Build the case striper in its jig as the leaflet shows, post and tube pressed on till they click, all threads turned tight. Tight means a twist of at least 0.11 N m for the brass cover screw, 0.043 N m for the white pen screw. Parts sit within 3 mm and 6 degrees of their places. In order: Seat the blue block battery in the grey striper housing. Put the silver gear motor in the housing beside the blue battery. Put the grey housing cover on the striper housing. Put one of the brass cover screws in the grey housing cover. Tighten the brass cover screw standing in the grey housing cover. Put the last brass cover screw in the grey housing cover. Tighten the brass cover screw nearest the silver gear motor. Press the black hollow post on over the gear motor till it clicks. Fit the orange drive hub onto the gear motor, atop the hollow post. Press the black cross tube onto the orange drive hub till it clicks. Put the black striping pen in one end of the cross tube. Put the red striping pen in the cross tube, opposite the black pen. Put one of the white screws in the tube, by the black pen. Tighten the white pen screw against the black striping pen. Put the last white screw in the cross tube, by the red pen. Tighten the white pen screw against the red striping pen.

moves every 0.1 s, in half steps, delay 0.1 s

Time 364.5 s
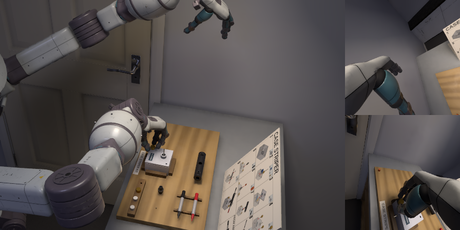C538 R502764538503600501574497567018t522538654i534577655m509578655e461686409 L545668590479593530403485479119t521514652i530370654m506370654e440674591

R502500500504436503500
R504500501504436503500e512568480
R504500501502438502500e521596487
R502500500502438502500
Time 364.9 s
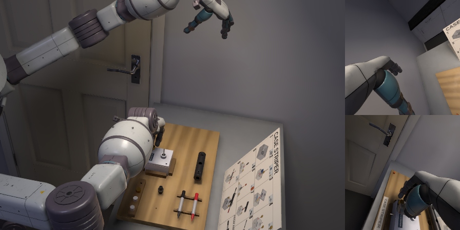C538 R502764538501600503537496593018t522539654i533577655m509578655e461695403 L545668590479593530403485479119t521514652i530370654m506370654e440674591

R500502500502434502500
R502500500502428502500
R502502502500422502500
R502502502500414502500e532548571
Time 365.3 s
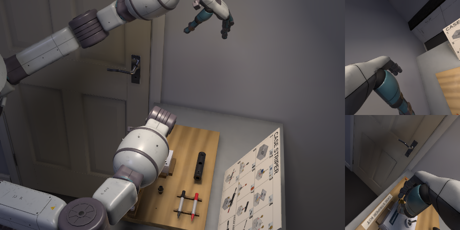C538 R503764537500600504489496599018t522539654i533577655m509578655e465712405 L545668590479593530403485479119t521514652i530370654m506370654e440674591

R502500502498404502500
R504498503498394502500e534524614
R501500504498390502500
R501500504498390502500e526492635
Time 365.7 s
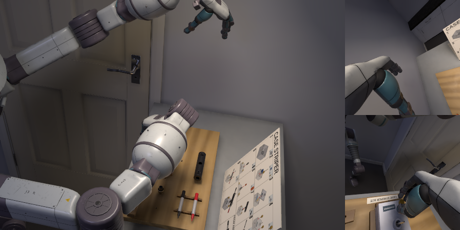C538 R503764537498600504428496570018t522539654i533577655m509578655e472720422 L545668590479593530403485479119t521514652i530370654m506370654e440674591

R499500504496392501500e518480633
R499496504496406501500
R499498504496428501500e501478582
R500500500496458499500
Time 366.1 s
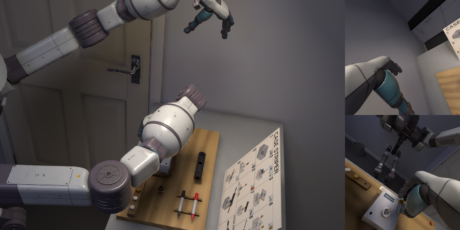C538 R503764538495600503400495507018t522539654i533577655m509578655e475719445 L545668590479593530403485479119t521514652i530370654m506370654e440674591

hold
hold
hold
Rt499503500i500499500m500498500
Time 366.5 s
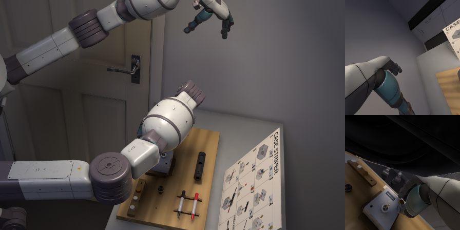C538 R503764538496600501400496495018t522539654i533577655m509578655e475717451 L545668590479593530403485479119t521514652i530370654m506370654e440674591

R500502502t499506500i500495500m500494500
R500504500t500507500
R500504500t500502499i500495500m500494499
Ri500494500m500498499
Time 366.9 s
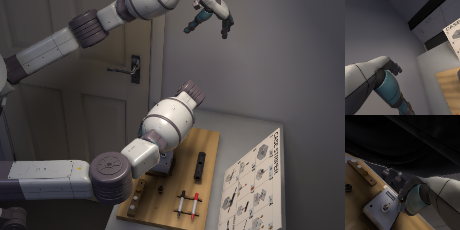C538 R503764538496600500400496495010t521542654i533572655m509573655e475717451 L545668590479593530403485479119t521514652i530370654m506370654e440674591

R500504500500504500500t500503499i500499500
R500504500500522500500t500508499i500499499m499497499e501498482
R500504500500544500500t501512497i499498498m499495498
R498502498500574500500t501513497i499496499m499494498e496500422
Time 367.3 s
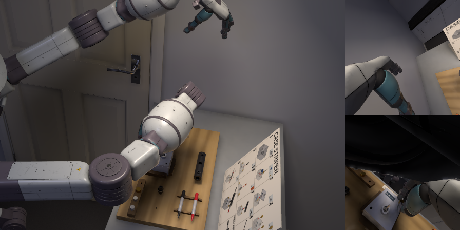C538 R503764538496600500400496505009t521543654i534571655m509572655e475717450 L545668590479593530403485479119t521514652i530370654m506370654e440674591

R498502498502598500500i499496499
R496502497502610500500t502511497i499495498e481498370
R496502497504612501500e473488367
R496502497504610501500
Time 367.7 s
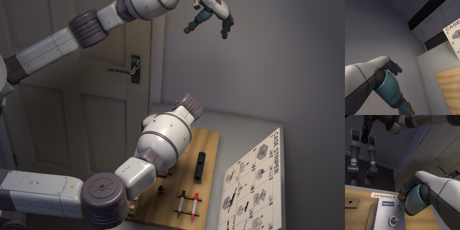C538 R503764538498600501425498566007t521544654i534571655m509571655e474716431 L545668590479593530403485479119t521514652i530370654m506370654e440674591

R498502498504604501500e463466390
R498502500504594501500
R496502499504584499500e465442435 Le500500500
R498502500504576499500
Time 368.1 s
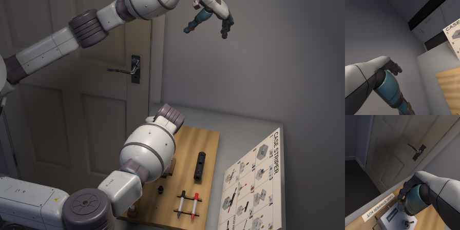C538 R503764538499600502485498599007t521544653i534571654m508572655e467709411 L545668590479593530403485479119t521514652i530370654m506370654e440674591

R498502500504570499500e470424472
R498502500502564498500
R498502500502562498500
R498502500502562500500e485448505
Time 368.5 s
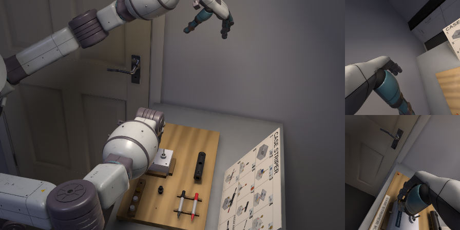C538 R502764538500600503533497594007t521544653i534572654m509572655e461694405 L545668590479593530403485479119t521514652i530370654m506370654e440674591

R500502500500562500500e499488506
R500502502500562498500e511524506
R500502502500564498500e520546512
R502502502500572498500e526548525
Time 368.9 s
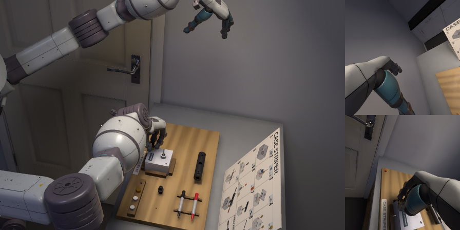C538 R502765538501600503570497571007t521544653i534572654m508572655e461690406 L545668590479593530403485479119t521514652i530370654m506370654e440674591

R502500502500586500500
R502500502498596500500
R502500502496606497500e525468606
R502500502496610497500e524470624
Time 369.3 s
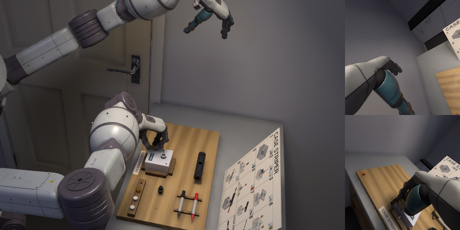C538 R502765538501600502598498519007t521544653i534572654m508571655e466695415 L545668590479593530403485479119t521514652i530370654m506370654e440674591

R502500502496612499500e516462635
R502502502496612499500e512474634
R502502502496612499500e498456634
R500502500496604501500e484440623
